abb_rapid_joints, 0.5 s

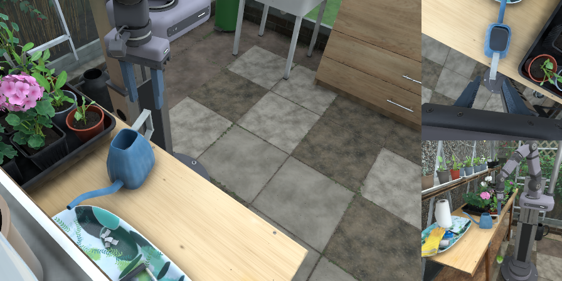R joints 50 12 129 0 40 21, 260 -243 153, 0 0 -100, -94 -33 0, 58. Torso joints 888. Camera 725 -595 661, -39 52 -76, 78 62 3
MoveAbsJ [50.4,11.6,128.7,-0.4,39.6,20.7], vmax, fine, tool0;
g_MoveTo 57.9;
Set_torso [888.2];

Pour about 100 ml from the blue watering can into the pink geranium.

MoveAbsJ [50.6,25.9,130.9,-0.7,22.9,20.8], vmax, fine, tool0;
